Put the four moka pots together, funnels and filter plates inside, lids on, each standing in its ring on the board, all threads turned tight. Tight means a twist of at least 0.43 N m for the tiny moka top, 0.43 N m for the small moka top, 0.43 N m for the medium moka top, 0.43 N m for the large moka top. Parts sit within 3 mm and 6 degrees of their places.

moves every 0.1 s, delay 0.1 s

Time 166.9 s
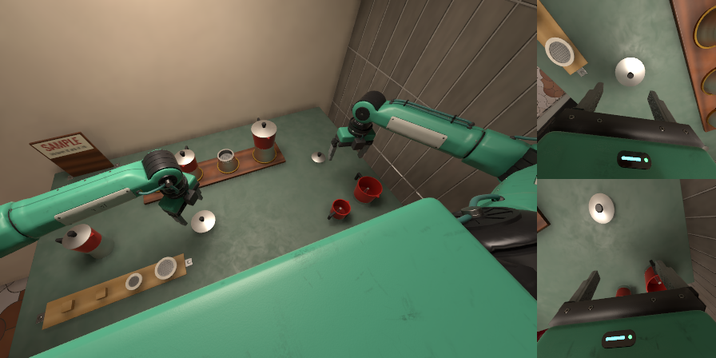C555 R576648374500600500597500524104e641577308 L435652319500600500533500594083e360587266

R539513463500466500500 L473522449e476501454
R534513467499470500500 L474522450e478498454
R528513473499476500500 L475521453500500500500e482498455
R519511481500484500500 L478520459e486498460
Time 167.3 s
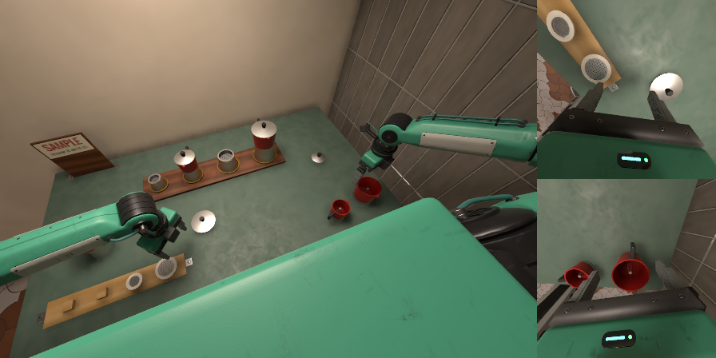C555 R592654360500600500576500565104e648556300 L424662297500600500533500594083e350588245

R511508489500491500500 L482519467
R504505495500496500500 L488515477
L493511486
L497506494
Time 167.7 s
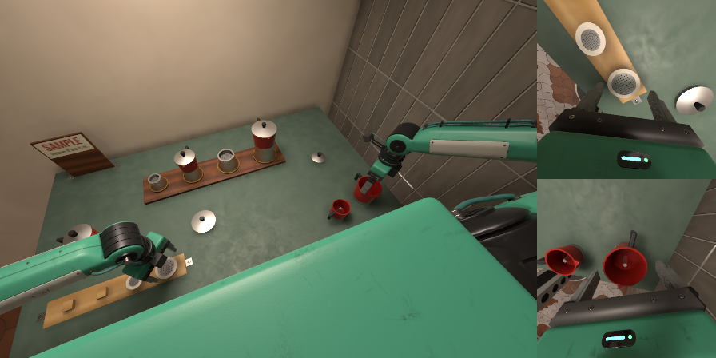C555 R595657357500600500570500571104e648553300 L419669287500600500534500594083e347588234

R500499499 L499502498
hold
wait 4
L500500500
hold
